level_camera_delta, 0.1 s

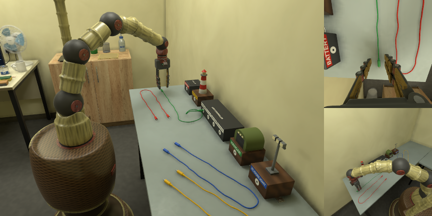R -1 594 1483, 2 100 1, -96 2 -28, 44. Base. Camera 1452, -1 46 89, 100 1 0

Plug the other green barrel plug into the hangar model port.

R498510505500500500500 B500500500
